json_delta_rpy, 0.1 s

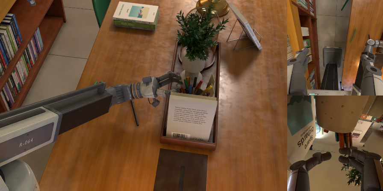R 616 -612 177, 9 -94 32, 97 2 -23, 16, tips 0 -17 129, 12 16 130, -12 15 131. L 627 -47 446, 0 0 -100, 0 -100 0, 126, tips 0 75 145, 12 -74 147, -12 -74 147. Camera -270 -619 1101, 65 10 -75, 16 -99 1

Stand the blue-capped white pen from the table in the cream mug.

{"right": {"position": {"x": 0.2, "y": 0.4, "z": 0.6}}}
